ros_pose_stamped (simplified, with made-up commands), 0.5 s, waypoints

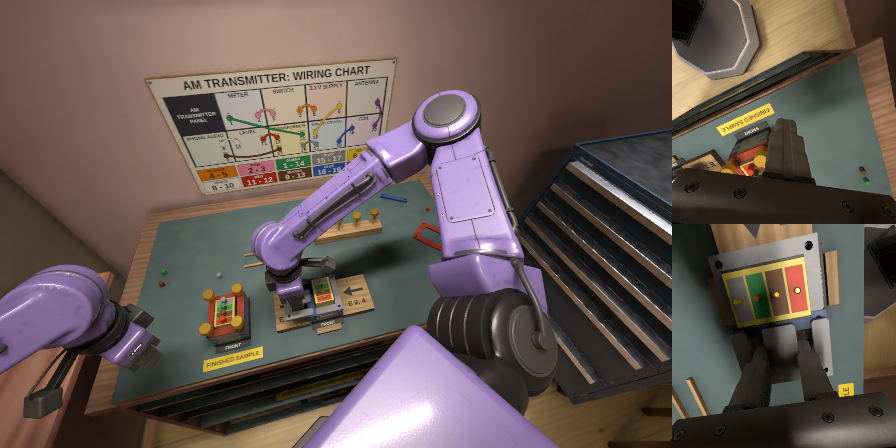R 387 -186 77, -2 -5 -100, -87 49 0, 31. L 430 88 162, 0 0 -100, 91 41 0, 0. Base. Head -43 48. Camera 108 -54 663, 49 -46 -74, -68 -73 0
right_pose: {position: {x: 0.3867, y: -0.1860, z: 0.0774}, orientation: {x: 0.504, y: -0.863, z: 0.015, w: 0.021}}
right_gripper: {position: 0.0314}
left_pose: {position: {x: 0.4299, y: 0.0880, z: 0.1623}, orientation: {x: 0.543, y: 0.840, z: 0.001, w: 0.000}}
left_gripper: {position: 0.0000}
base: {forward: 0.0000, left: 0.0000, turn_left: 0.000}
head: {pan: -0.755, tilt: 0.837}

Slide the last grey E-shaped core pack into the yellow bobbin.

right_pose: {position: {x: 0.3747, y: -0.2066, z: 0.0754}, orientation: {x: 0.504, y: -0.863, z: 0.015, w: 0.021}}
right_gripper: {position: 0.0000}
left_pose: {position: {x: 0.4297, y: 0.0879, z: 0.1624}, orientation: {x: 0.543, y: 0.840, z: 0.001, w: 0.000}}
